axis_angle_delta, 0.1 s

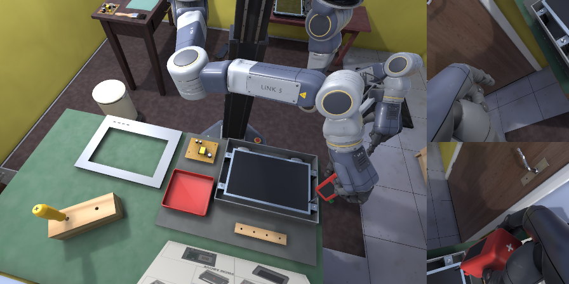R 564 196 1103, -2 1 -100, 78 63 -1, 36, tips 14 20 124, 23 71 125, 6 71 125, -10 43 56, -22 42 51. L 343 393 975, 0 0 -100, -100 0 0, 72, tips 15 12 123, 15 -106 123, 6 -44 74, -10 -40 66, -21 -39 60. Base. Camera 760 -86 1576, -52 -3 -86, -8 100 1

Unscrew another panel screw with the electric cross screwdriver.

right position: 0.4 2.5 -1.1; rotation: 0.20 -0.04 0.98 2.0; gripper: 2.1; thumb: 0.4 4.0 -1.5; index: -0.2 -1.9 -0.5; middle: 0.0 -2.0 -0.8; ring: 0.0 0.0 0.0; little: 0.1 -0.1 0.1
left position: -0.1 0.0 -0.1; gripper: 7.2; thumb: 0.0 0.0 0.0; index: 0.0 0.0 0.1; middle: 0.0 0.0 0.0; ring: 0.0 0.0 0.0; little: 0.0 0.0 0.0
base: 0.0 0.0 0.0
